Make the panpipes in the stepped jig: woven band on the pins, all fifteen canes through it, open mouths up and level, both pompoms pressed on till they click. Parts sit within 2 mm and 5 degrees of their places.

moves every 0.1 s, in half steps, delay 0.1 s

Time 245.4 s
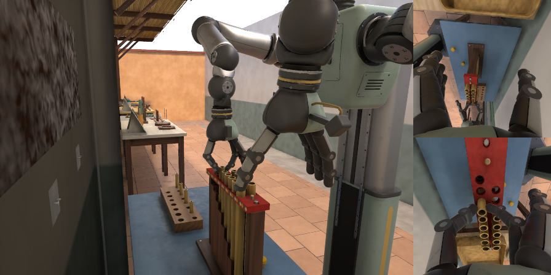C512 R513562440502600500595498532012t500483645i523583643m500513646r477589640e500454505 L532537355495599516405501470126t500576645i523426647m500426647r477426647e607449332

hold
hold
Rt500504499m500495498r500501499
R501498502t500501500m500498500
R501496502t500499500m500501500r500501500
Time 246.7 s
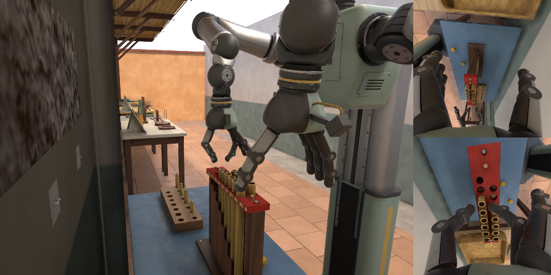C512 R512553444502600500596498527026t500477645i523588640m500520646r477593637e500449510 L532537355495599517405501470126t500576645i523426647m500426647r477426647e607449332

R471498587500534500500i500509493m500502500r500504496
R468500595500538500500r500504496
R469500597501538502500i500503497
R470500596500538500500i500501499r500507494e507502591
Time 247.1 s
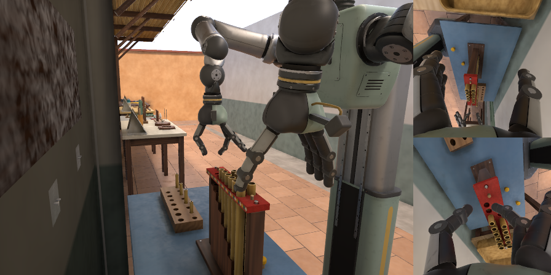C512 R505553461502600499600498503033t500474645i523601630m500524646r477597634e498449528 L532537355496599517405501470126t500576645i523426647m500426647r477426647e607449332

R470500594500536500500i500501499
R468506600501534502500i500504497r500504496
R465516605501530502500i500503497r500502498
R465526603500522500500
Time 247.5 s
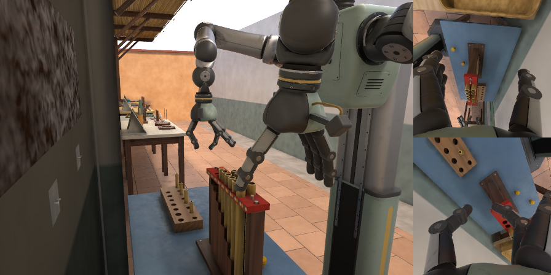C512 R498553481501600499597499476033t500473645i523601631m500525646r477602629e501450549 L532537355495599517405501469126t500576645i523426647m500426647r477426647e607449332

R467534602500514500500e528522573
R469542597
R471546592
R471548592e528546558
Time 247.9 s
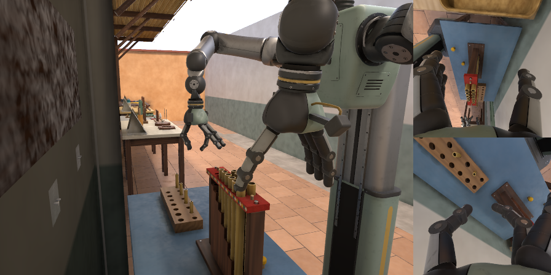C512 R489561503501600499594499465033t500473645i523603629m500525646r477603629e507455568 L532537356496599516405501470126t500576645i523426647m500426647r477426647e607449332

R469548593e531546554
R469550597502502499500e532550552
R470548594
R470548594501500502500
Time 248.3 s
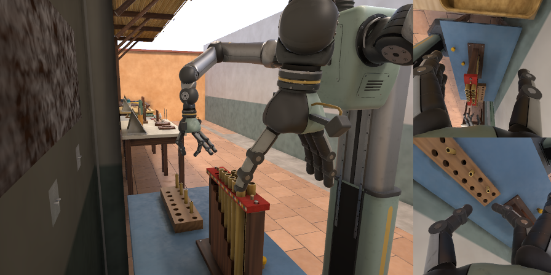C512 R482572523501600499594498465033t500473645i523603629m500525646r477603629e514465581 L532537356496599517405501469126t500576645i523426647m500426647r477426647e607450332

R471548592e525534533
R471548592
R471548594
R469548593
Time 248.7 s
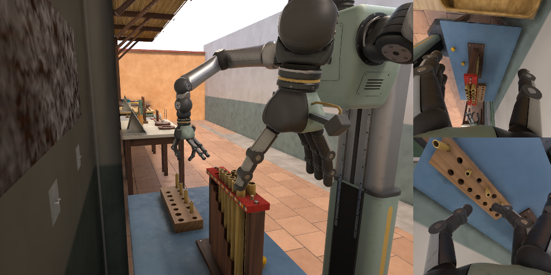C512 R475583543501600499594499465033t500473645i523603629m500525646r477603629e520472588 L532537356495599516405501470126t500576645i523426647m500426647r477426647e607449332

R469548593
R470548590
R471548587
R476552579
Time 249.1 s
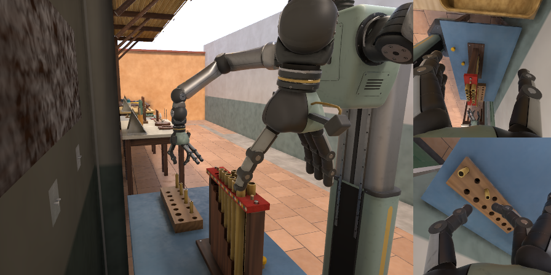C512 R467594563501600499594498465033t500473645i523603629m500525646r477603629e521476589 L532537356496599516405501469126t500576645i523426647m500426647r477426647e607449332

R482554563
R489544533
R497532512
R501514502
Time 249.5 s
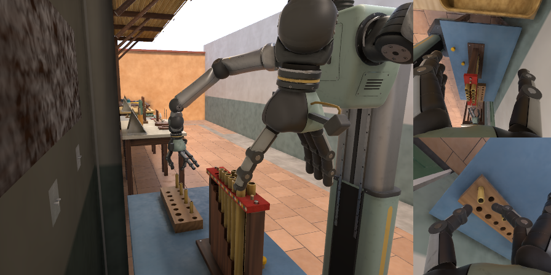C512 R462606576501600499594499465033t500473645i523603629m500525646r477603629e518483585 L532537356496599516405501470126t500576645i523426647m500426647r477426647e607449332

R503502501
hold
R504498498
R502500499t500502500m500499500
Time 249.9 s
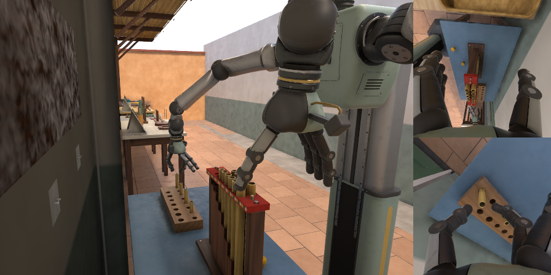C512 R462607577501600499594499465033t500473645i523603629m500525646r477603629e518484585 L532537356496599516405501470126t500576645i523426647m500426647r477426647e607449332

R501510497502502499500t500506500m500495500
R502522495t500509500m500492500
R502528495t500511500m500490500
R504526498t500503499i500499501m500497499r500499501
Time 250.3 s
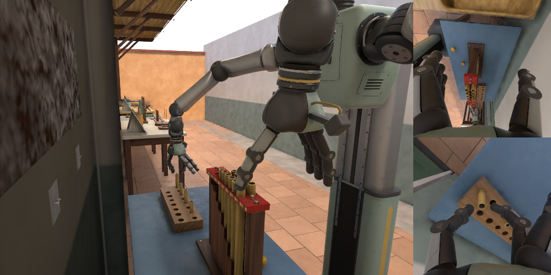C512 R462610576501600500593499464025t500478645i523603629m500521646r477603629e517485583 L532537356496599516405501469126t500576645i523426647m500426647r477426647e607449332

R502514499t500506498i500495504m500492498r500495505
R502504499t500502500i500500501m500499500r500499500
Rt500503500m500497501r500501499
Rt500501500i500501499m500499500r500502498
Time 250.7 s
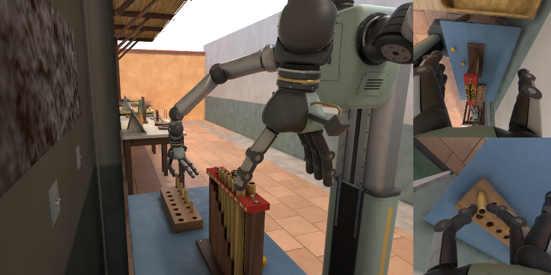C512 R462614576501600500593499464014t500483644i523600631m500515646r477600632e516488581 L532537356496599516405501470126t500576645i523426647m500426647r477426647e607449332

Rt500503498i500495504m500494497r500496503
R503496501i500494505r500494505
R503486501t500505498i500494505m500492497r500494505
R503470501t500505499i500494505m500493498r500494505
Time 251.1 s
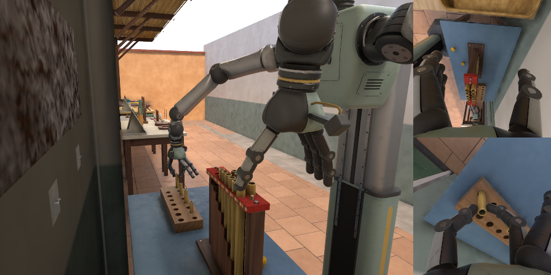C512 R463614576501600500593499464012t500484644i523598633m500514645r477598632e516488581 L532537356496599516405501469126t500576645i523426647m500426647r477426647e607449332

R502444499i500493505r500493505
R504422494i500493504r500493504
R514416476i500493504r500493504
R523420457i500493504r500493504
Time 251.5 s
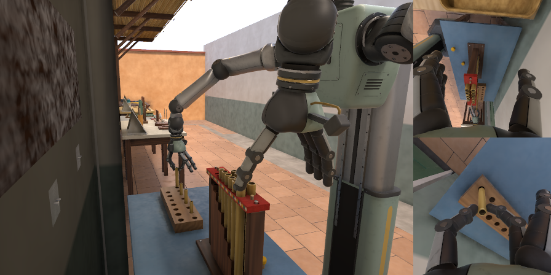C512 R462603575501600500593499464011t500485644i523590638m500514646r477591638e519481587 L532537356496599516405501470126t500576645i523426647m500426647r477426647e607449332

R529430437
R536442423i500495503r500495503
R539448415
R539450415
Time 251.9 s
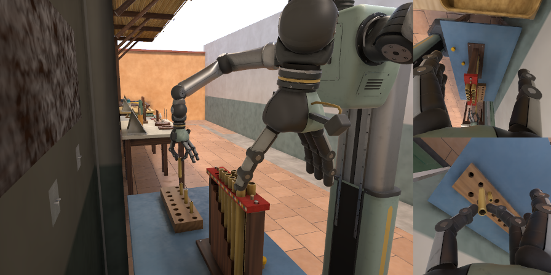C512 R470586561501600500593499464011t500485644i523583643m500514646r477584642e525474593 L532537356496599516405501469126t500576645i523426647m500426647r477426647e607449332

R540450417
R541450414498498501500t500504499i500501500m500494498e486482489 Le496498502
R541452414t500503499i500502499m500495498r500502499
R539452415499500498500i500503498m500496499r500503498
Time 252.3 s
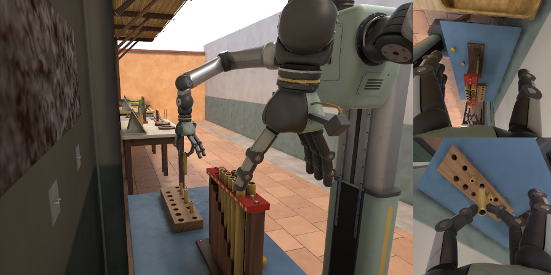C512 R477577544500600500593500464012t500485644i523582643m500514646r477582643e524472592 L532537356496599516405501469126t500576645i523426647m500426647r477426647e607449332

R539452415i500503498m500495498r500504498
R539452415t500504499m500494498
R541452414i500501500m500493498r500501500e463474462
R540452412i500499501r500498501e458460449
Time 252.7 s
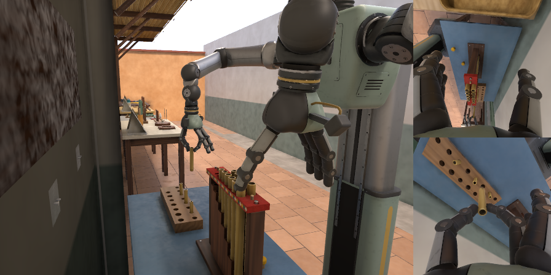C512 R486567526500600500593500464012t500485645i523585641m500514646r477586641e518469587 L532537356496599516405501470126t500576645i523426647m500426647r477426647e607449332

R539452415t500505498i500497501m500492497r500497502e458458444
R541452414t500503499i500499500m500495498r500499501e460450439
R543452413i500502498m500496498r500502499e462440429
R542452416i500505497r500504497e468438427
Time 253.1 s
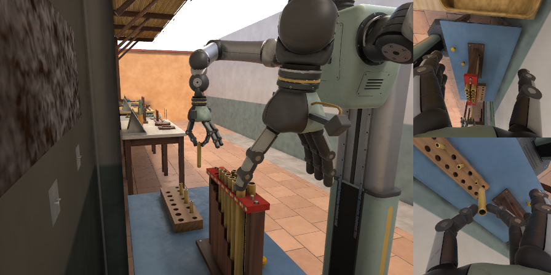C512 R494556507500600500593500464011t500485645i523584642m500514646r477585642e510459575 L532537356496599516405501470126t500576645i523426647m500426647r477426647e607449332

R541450414t500502499i500505497r500504497e471448425
R540452417i500504498r500504497e475460424
R541452414497498499500e485446417
R541454414e491444414
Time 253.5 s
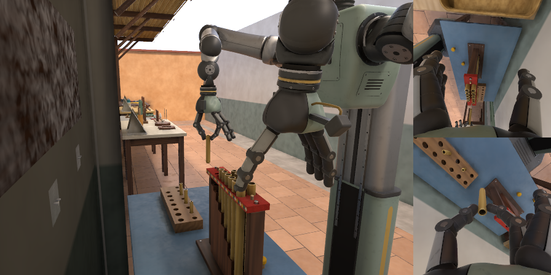C512 R504545486501600500593499464012t500484645i523589639m500514646r477589639e503444553 L532537356496599516405501470126t500576645i523426647m500426647r477426647e607449332

R538464413e489464411
R538476409e488480405
R537488405
R534498404
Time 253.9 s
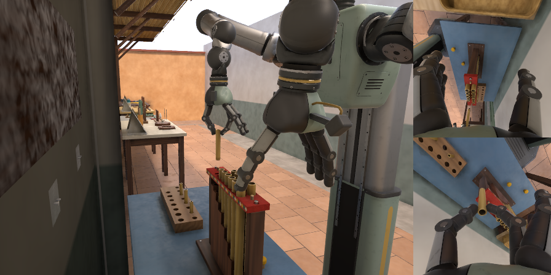C512 R512538469500600500594499465012t500484645i523590639m500514646r477590638e502439538 L532537355495599516405501470126t500576645i523426647m500426647r477426647e607449332

R530504410
R529504422
R521502445
R514502468
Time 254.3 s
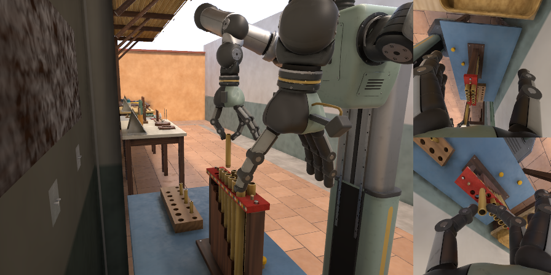C512 R518539449501600500594499465012t500484645i523590639m500514646r477590638e502439517 L532537355496599516405501469126t500576645i523426647m500426647r477426647e607449332

R506500489
hold
hold
hold
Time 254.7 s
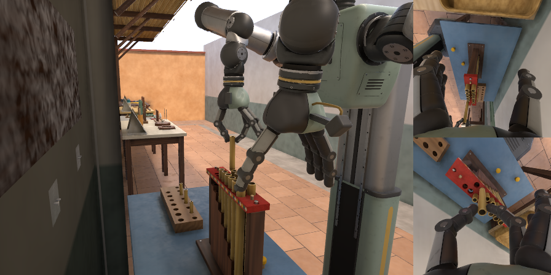C512 R520539444501600499594499465012t500484645i523590639m500514646r477590638e502440512 L532537355495599516405501470126t500576645i523426647m500426647r477426647e607449332

R499506498501502502500
R499512494
R500516496499500503500e502504486
R499514498
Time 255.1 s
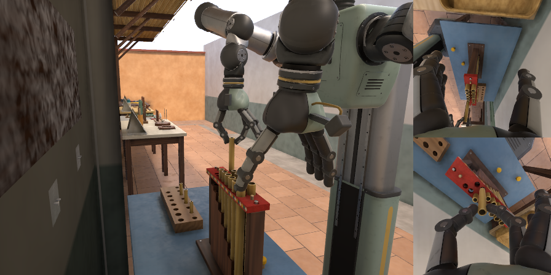C512 R520541443500600500593500464012t500484645i523590639m500514646r477590638e502441510 L532537355496599517405501470126t500576645i523426647m500426647r477426647e607449332

R500508500
hold
hold
hold
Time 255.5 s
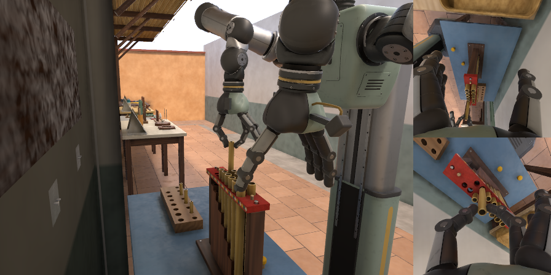C512 R519543443499600499593501464012t500484645i523590639m500514646r477590638e502441510 L532537355496599517405501469126t500576645i523426647m500426647r477426647e607449332

R503500503
R503504503
R503508503
R502512504
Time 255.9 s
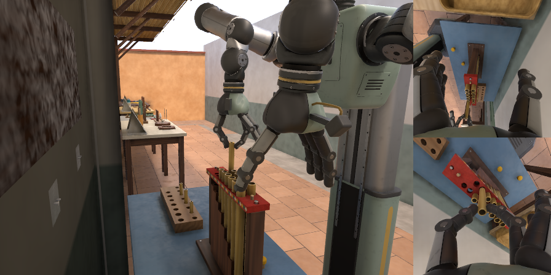C512 R520544443499600499593501464012t500484645i523590639m500514646r477590638e502442509 L532537355495599517405501470126t500576645i523426647m500426647r477426647e607449332

R501514502
R501516502
R501524502
R503532503
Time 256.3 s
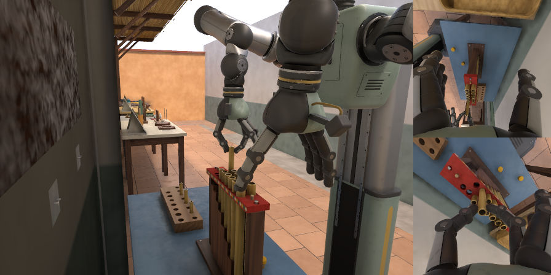C512 R519547443499600499593501464012t500484645i523590639m500514646r477590638e502444508 L532537355496599516405501470126t500576645i523426647m500426647r477426647e607449332

R503536503
R502536504
R502536504
R501534502
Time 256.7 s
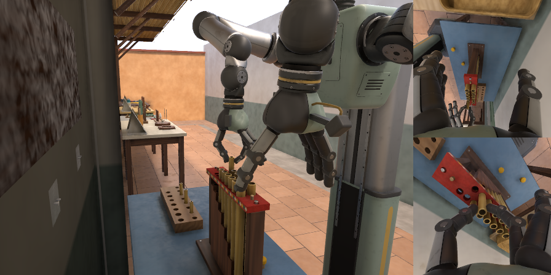C512 R520556443499600499593501464012t500484645i523590639m500514646r477590638e500450506 L532537355496599516405501470126t500576645i523426647m500426647r477426647e607449332

R501528502
R502520504
R502518504
R502518504
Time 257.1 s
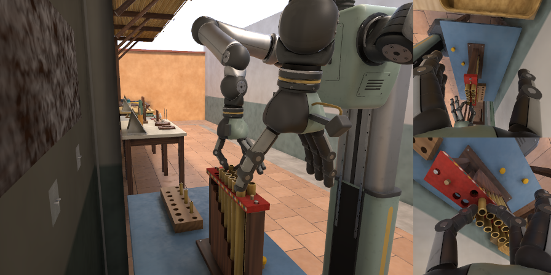C512 R520561443499600499593500464012t500484645i523590639m500514646r477590638e500453505 L532537355496599516405501470126t500576645i523426647m500426647r477426647e607449332

R502510504
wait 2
Rt500502500m500498500
R501496502t500501500m500499500
Rt500499500m500501500
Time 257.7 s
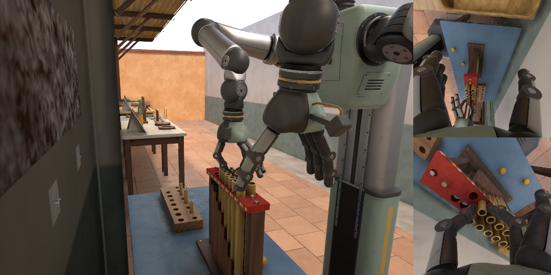C512 R520563443499600499593501464012t500484645i523590639m500514646r477590638e499455505 L532537355495599517405501470126t500576645i523426647m500426647r477426647e607449332

R501494502
R503484503t500498500m500501500e505484496
R502470504m500501500e506474499
R499456507500498500500t500495500i500501499m500505500r500501500e503474512
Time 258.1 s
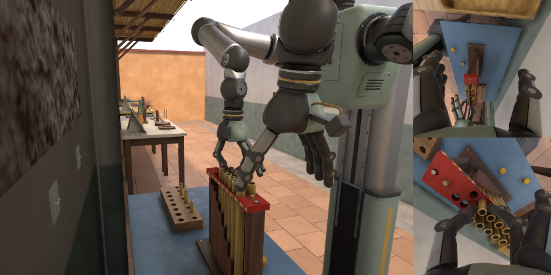C512 R520562443499600499593501464015t500483645i523590639m500515646r477590638e500453505 L532537355496599517405501470126t500576645i523426647m500426647r477426647e607449332

R496450515500494500500t500492500i500506496m500508500r500506496e502472523
R489464533500488500500t500492500i500509493r500509494e500474535
R481484550500480500500i500509493m500505501r500509493
R470496570500472500500i500507495r500507495
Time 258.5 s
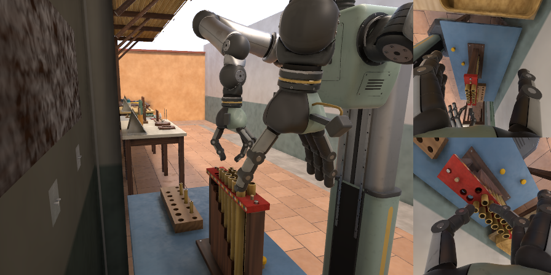C512 R518553446499600499595501469027t500477645i523595635m500522646r477595635e500447510 L532537355496599517405501470126t500576645i523426647m500426647r477426647e607449332

R465498583502468499500i500505497r500503497
R462500591502464499500m500501500r500503497
R461500594500462500500r500502498e505490590
R461500594500462500500i500501499e510488587
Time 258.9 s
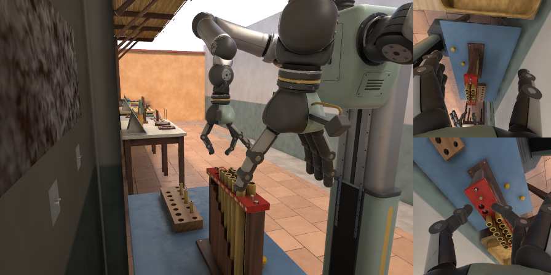C512 R510553462500600499600500492032t500474645i523602630m500524647r477601630e499445527 L532537356496599517405501470126t500576645i523426647m500426647r477426647e607449332

R462500591502464499500
R458510593502466499500
R459522595500468500500
R462540591500476500500e513542579
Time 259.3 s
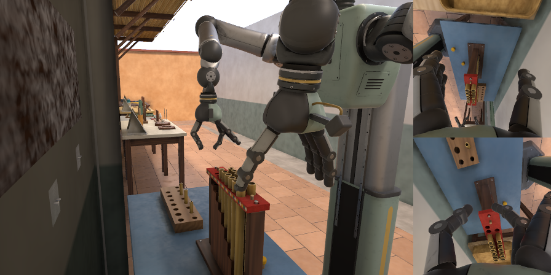C512 R501554482501600500598499519033t500474645i523601630m500525647r477602629e502444547 L532537355495599517405501470126t500576645i523426647m500426647r477426647e607449332

R463556584500486500500e510566572
R467570578503492501500e508584562
R469576573e511580554
R472580569e513566544
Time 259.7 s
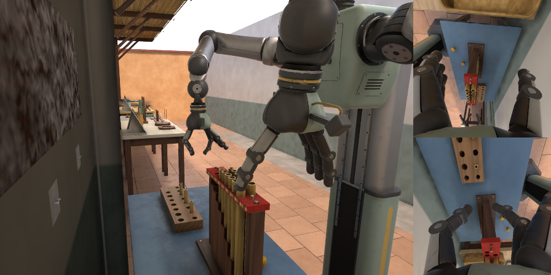C512 R492565500502600500595499532033t500474645i523601630m500525647r477602629e504457564 L532537356495599516405501469126t500576645i523426647m500426647r477426647e607449332

R472578565e516560537 Le494502501
R473580567
R473580569
R472578569e516544521
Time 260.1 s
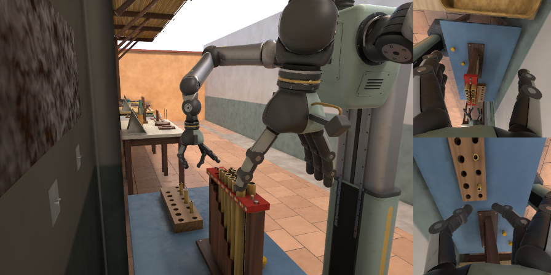C512 R486583514501600500595499532033t500474645i523601630m500525647r477602629e508471572 L532537356496599516405501469126t500576645i523426647m500426647r477426647e607449332

R473578567e514550516
R476580559
R481576546
R490554522
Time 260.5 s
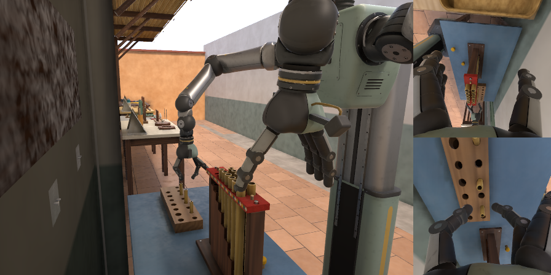C512 R479601528502600500595498533033t500474645i523601630m500525647r477602629e510480576 L532537356496599516405501469126t500576645i523426647m500426647r477426647e607449332

R499536507
R502514499
R503502501500502500500
R503498501
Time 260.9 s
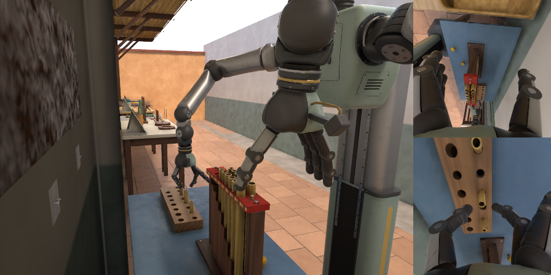C512 R478610531501600500595499533033t500474645i523601630m500525647r477602629e510485574 L532537356496599516405501470126t500576645i523426647m500426647r477426647e607449332

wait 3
R502498499
hold
R502498499
hold
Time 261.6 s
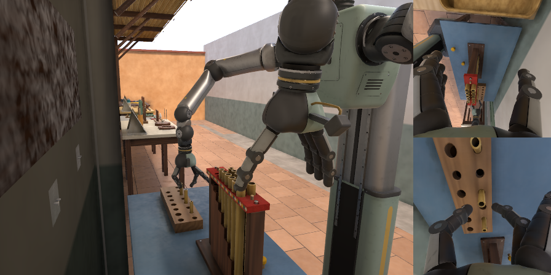C512 R478610531501600500595499532033t500474645i523601630m500525647r477602629e510485574 L532537356496599516405501470126t500576645i523426647m500426647r477426647e607449332

hold
R502510499t500502500i500501499m500498500
R502524499498498501500t500505500m500495500
R502530499t500509500m500491500
R501528502t500511500m500489500
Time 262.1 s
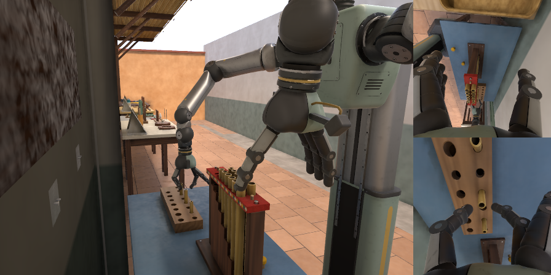C512 R478613531501600499595499532030t500475645i523601631m500523647r477602629e510486573 L532537356496599516405501470126t500576645i523426647m500426647r477426647e607449332

R502516499t500503499m500496499r500499501
R503504501t500506498i500498501m500492497r500494505
Rt500502500i500502498m500498500r500501500
Rt500501500m500499500
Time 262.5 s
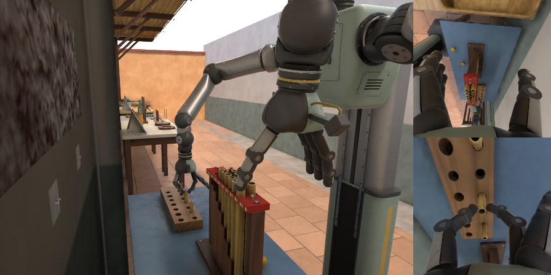C512 R478617530501600499595499533014t500483644i523600632m500515646r477601631e509489571 L532537356496599516405501470126t500576645i523426647m500426647r477426647e607449332

Rt500503499i500503498m500495498r500499500
R501496502t500504498i500498501m500492497r500494505
R501486502t500505498i500495504
R503470501i500494505r500494505
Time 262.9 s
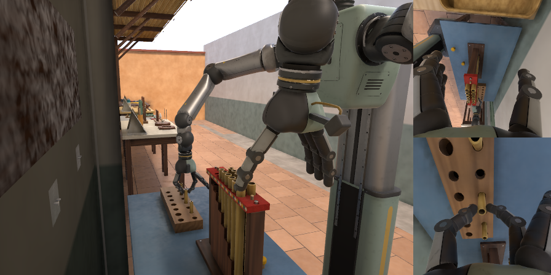C512 R478616531501600499595499533012t500484644i523599632m500514646r477599632e509489572 L532537356496599516405501469126t500576645i523426647m500426647r477426647e607449332

R502446499i500494505r500493505
R505424496i500494504r500493504
R509412481i500497502r500493504e505456517
R516410462r500493504e498454505
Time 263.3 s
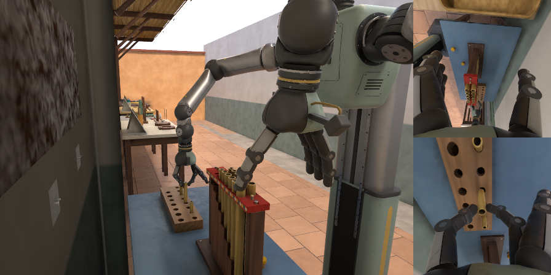C512 R478606530501600499595500533012t500484644i523592638m500513646r477591638e511483576 L532537356496599516405501470126t500576645i523426647m500426647r477426647e607449332

R524418446i500497502r500495503
R529424432i500497502r500495503
R529428428
R530430425
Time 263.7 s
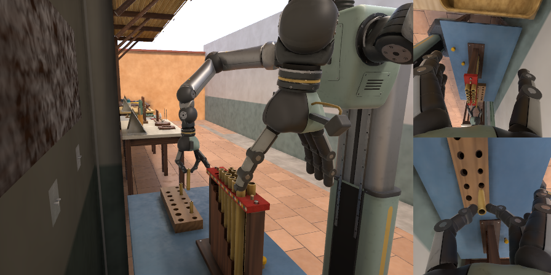C512 R482588519501600499595500532012t500484644i523589640m500513646r477584642e510475576 L532537356496599516405501469126t500576645i523426647m500426647r477426647e607449332

R529430428
R529428428
R532430429e475464452
R531430427e474460441
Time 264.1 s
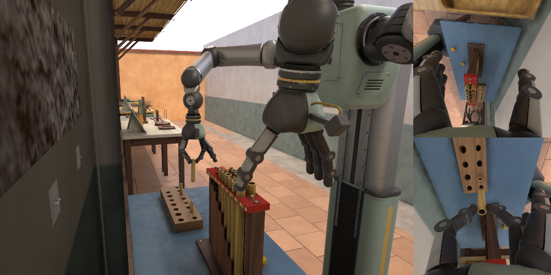C512 R490570502501600499595500532012t500484644i523588640m500513646r477582643e504467566 L532537356496599516405501470126t500576645i523426647m500426647r477426647e607449332

R529430428e477444438
R529430428e482430429
R531428427e487428431
R533428426e492438432
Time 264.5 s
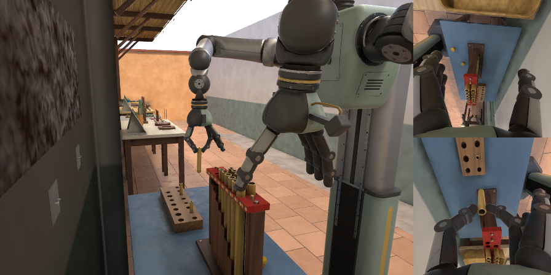C512 R496555486501600500595500532012t500484644i523588640m500513646r477582643e501453552 L532537356496599516405501470126t500576645i523426647m500426647r477426647e607449332

R531434427e498438422
R531442423e500444421
R532462414e497470414
R533482407e495490404
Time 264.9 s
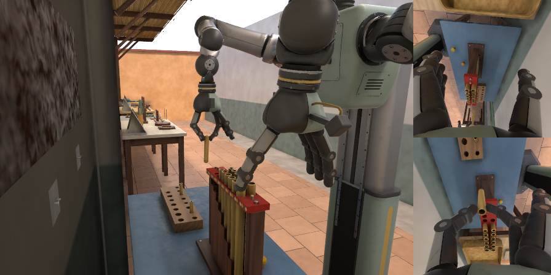C512 R502543471501600500595499532012t500484644i523588640m500513646r477582643e501443540 L532537355496599516405501470126t500576645i523426647m500426647r477426647e607449332

R533498411
R527502422500502500500
R520502445
R514502468
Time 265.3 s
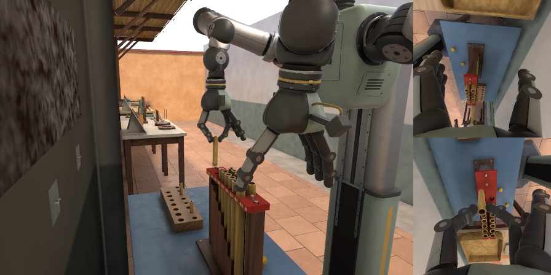C512 R509541452501600501595499532012t500484644i523588640m500513646r477582643e500442521 L532537355496599516405501469126t500576645i523426647m500426647r477426647e607449332

R508500488
hold
hold
hold
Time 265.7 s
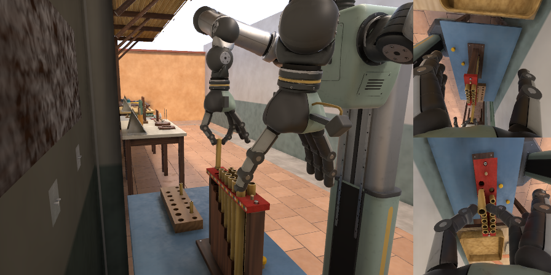C512 R510542447501600500595499531012t500484644i523588640m500513646r477582643e501443516 L532537355495599516405501470126t500576645i523426647m500426647r477426647e607449332

hold
hold
R502500504
hold
